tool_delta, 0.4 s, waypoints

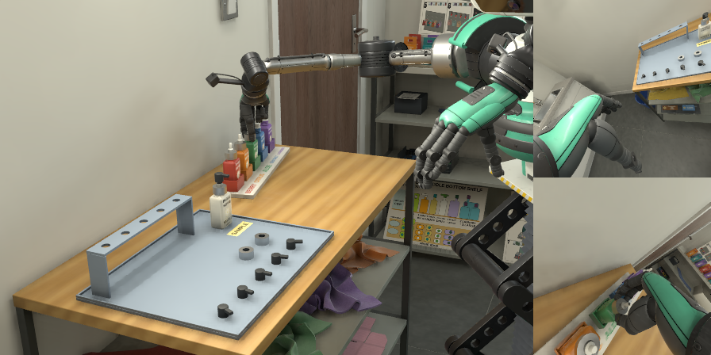R -63 533 1783, 0 100 0, -8 0 100, 19, tips 9 29 124, 26 61 125, 5 64 126, -10 43 56, -22 42 51. L 272 362 981, 0 100 0, 99 0 16, 96, tips 15 12 123, 21 -106 124, 4 -106 125, -13 -107 122, -28 -104 102. Base. Camera 636, -1 34 94, 100 3 0

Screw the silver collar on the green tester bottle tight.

R500500498500500501506t500496500i500505500m500504500r500499500l500500500 L500500500 B500500500
